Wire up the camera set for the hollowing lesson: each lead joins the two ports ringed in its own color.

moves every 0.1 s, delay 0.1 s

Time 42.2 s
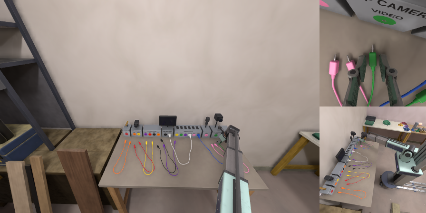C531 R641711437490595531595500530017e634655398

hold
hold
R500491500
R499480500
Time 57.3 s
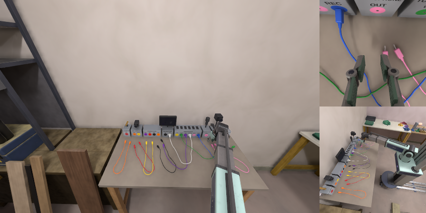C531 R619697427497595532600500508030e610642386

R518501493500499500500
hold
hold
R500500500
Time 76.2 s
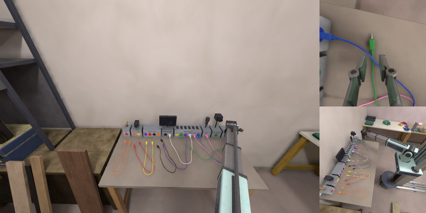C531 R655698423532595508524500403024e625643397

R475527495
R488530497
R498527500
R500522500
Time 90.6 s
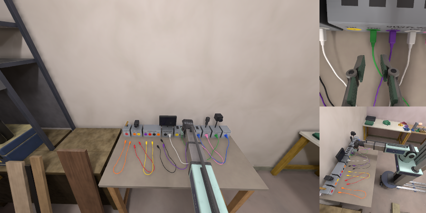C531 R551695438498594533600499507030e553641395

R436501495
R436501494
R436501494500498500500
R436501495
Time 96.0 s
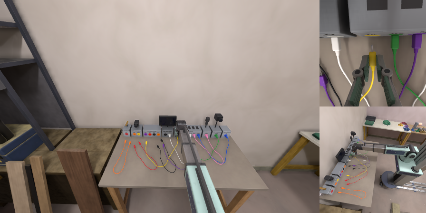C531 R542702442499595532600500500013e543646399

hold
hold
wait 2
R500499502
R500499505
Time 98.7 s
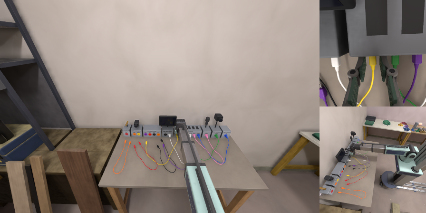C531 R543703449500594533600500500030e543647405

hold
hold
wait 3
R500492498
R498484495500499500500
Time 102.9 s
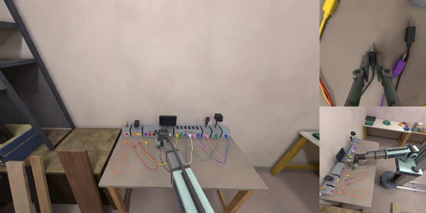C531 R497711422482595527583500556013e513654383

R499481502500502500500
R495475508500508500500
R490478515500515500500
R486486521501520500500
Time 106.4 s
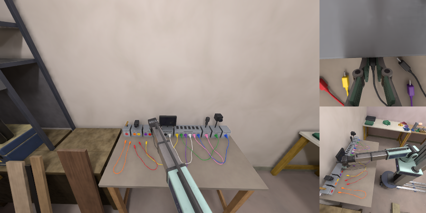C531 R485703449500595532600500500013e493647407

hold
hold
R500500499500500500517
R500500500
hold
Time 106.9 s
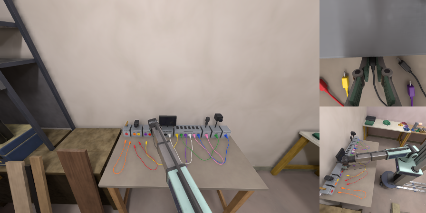C531 R485703449500594533600500500013e493647406

hold
hold
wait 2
R500490498
R498481495500499500500
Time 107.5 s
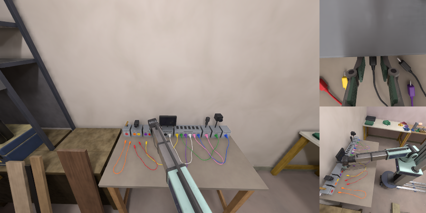C531 R485703449500594533600500500030e493647406

R489475489500494500500
R478478483500488500500
R466487479500483500500
R459495477500480500500
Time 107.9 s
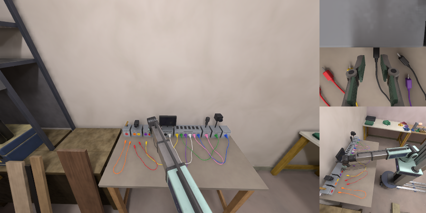C531 R482696446498594533600500506030e491641403

R456502477499478500500
R456504477499478500500
R457505477500478500500
R458505478500479500500
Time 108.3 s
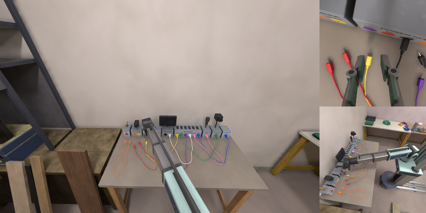C531 R468695437490595531595500531030e483640397

R465504482500482500500
R474502487500487501500
R486501492500492501500
R494500496
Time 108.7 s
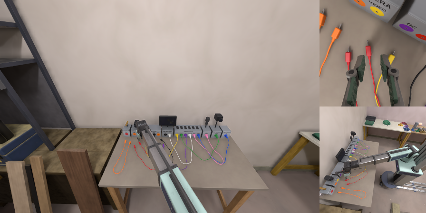C531 R455697430484595528586499551030e475642392

hold
hold
hold
R499508503
R498517505500499500500
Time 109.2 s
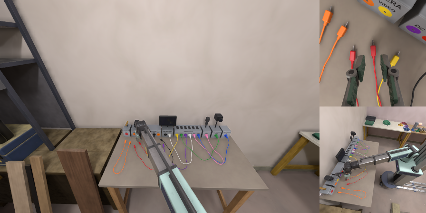C531 R453697429482594528584500554030e475642391

R497528506
R497534505
R498532503500499500500
R499525502
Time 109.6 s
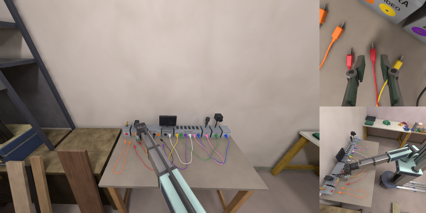C531 R452705431482594527584500555030e474649393

R500514500
hold
hold
R500500500500500500470
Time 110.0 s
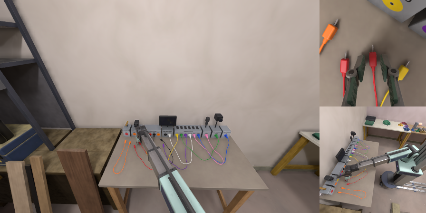C531 R452711431482594527583500555030e474654394

hold
hold
hold
hold
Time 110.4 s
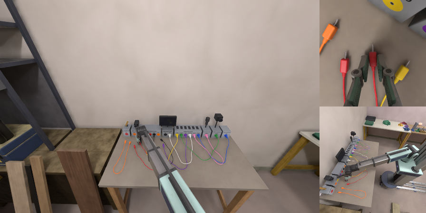C531 R452711432482594527583500555013e474654394

hold
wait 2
R501490500
R502481501500502500500
R510475503500508500500
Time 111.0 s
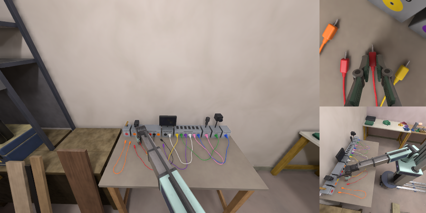C531 R452710431482594527583500555013e474652394

R519477506500514500500
R526486509500519500500
R529493510500522500500
R530499511500523500500
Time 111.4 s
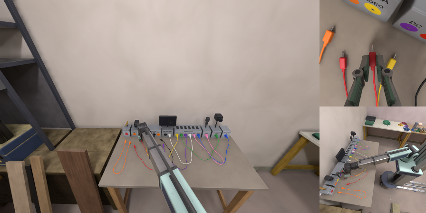C531 R459703434487594530591500541013e478647395

R530500511500523500500
R529501511500522500500
R528501512500521500500
R523501516500517499500
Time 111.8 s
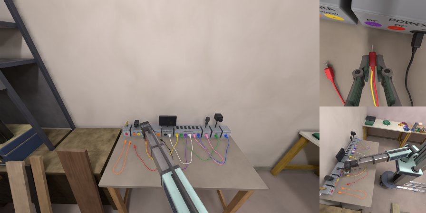C531 R469703438495595532599501514013e482647397

R515500518500512499500
R508500515
R503500508500503500500
hold
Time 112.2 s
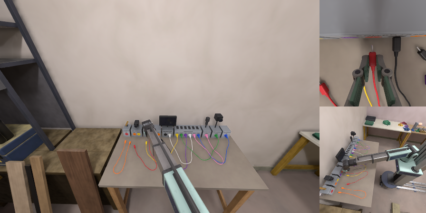C531 R474703443500595533600500501013e483647401

hold
hold
R500500502
R500500505
R500500509
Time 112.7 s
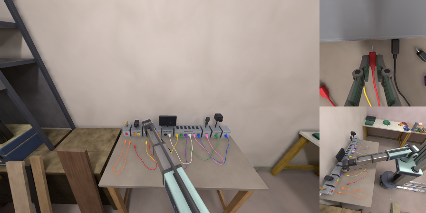C531 R474703444500595533600500500013e484647402

R500500510
R500500511501500500500
R501500511
R500500513
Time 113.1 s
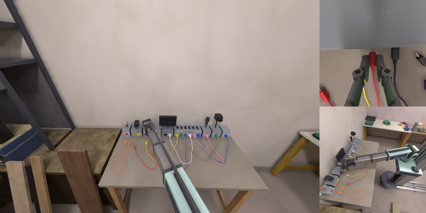C531 R474703447500595532600500500013e483647406

R500500515502500500500
R500500516503500500500
R500500518
R500500518
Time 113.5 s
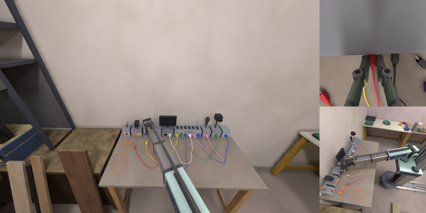C531 R474703449500595532600500499013e483647408

hold
hold
R499500506503500500500
R499500499502500500500
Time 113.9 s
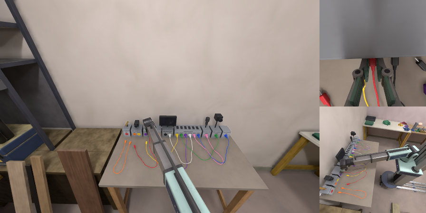C531 R474703450500595532600500500013e483647409

R499500497501500500500
hold
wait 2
R500500499500500500517
R500500500
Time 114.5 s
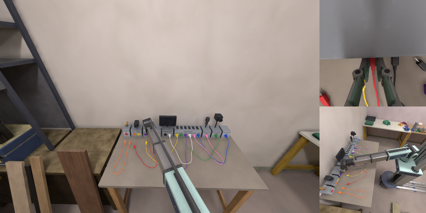C531 R474703449500594533600500500013e483647407

hold
hold
hold
hold
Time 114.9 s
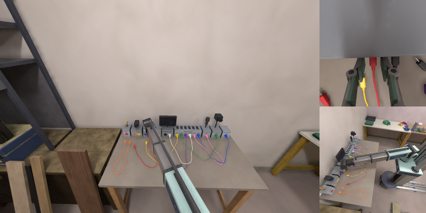C531 R474703449500594533600500500030e483647407

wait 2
R500492498
R499485495
R496479485500499500500
R491480475500498500500
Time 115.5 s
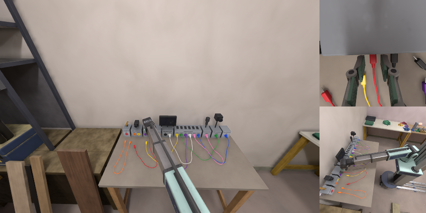C531 R474700448500594533600500500030e483645407

R486488464500497500500
R483496459500497500500
R484503463499497500500
R488504473
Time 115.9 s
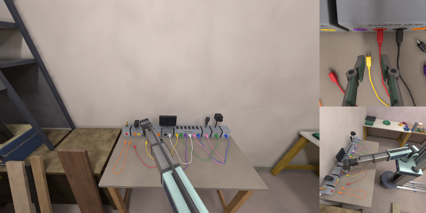C531 R469696436499594533600500503030e481641396

R493502486
R497501494500499500500
hold
hold
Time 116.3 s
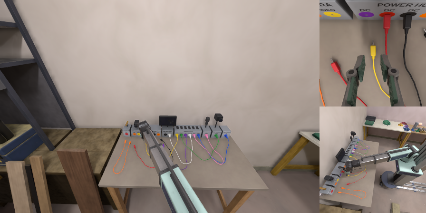C531 R467697431499595532600500505030e479642390

hold
R500508505500501500496
R500516508500502500500
R500528508
R500533504
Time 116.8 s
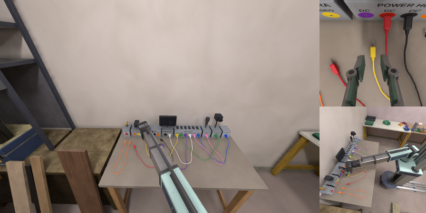C531 R467699432499595533600500504029e479644391

R501532501
R500525500
R500515500
hold
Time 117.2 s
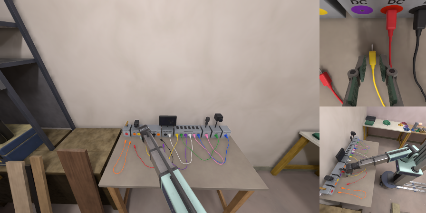C531 R467710433499595533600500503026e478654392

hold
R500500500500500500474
hold
hold
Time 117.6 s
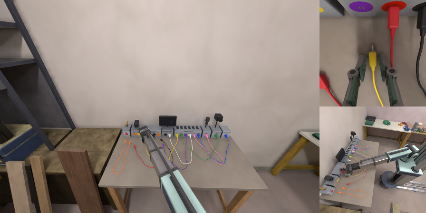C531 R467711433499595533600500503018e478654392

hold
hold
hold
R500490500
R499479500
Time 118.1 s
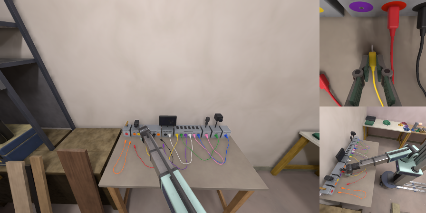C531 R467711433499595533600500503013e478654392

R494464501
R485457504500501500500
R467466509
R453482514500502500500
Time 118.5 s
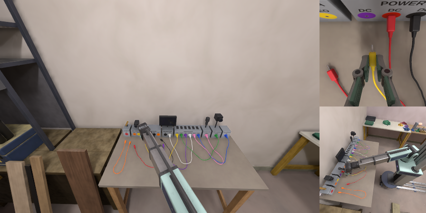C531 R465701433499595532600500503013e477646392

R448501518500502500500
R455512520
R472517520
R487517519501501501500
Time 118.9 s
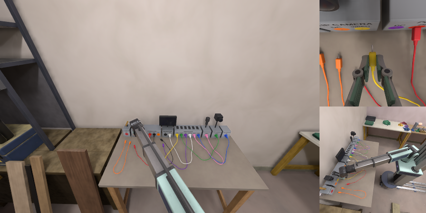C531 R449698438500595532600499501013e461643398

R497512513
hold
R500502501500500500500
hold
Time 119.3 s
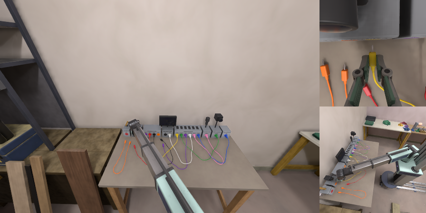C531 R446703443500594533600500500013e458647403

R500500500
hold
R501499503
R501500506
R500500509
R500500510
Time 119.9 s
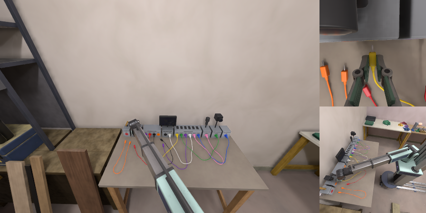C531 R446703444500594533600500500013e458647404

R500500511
R501500511501500500500
R500500512
R500500515
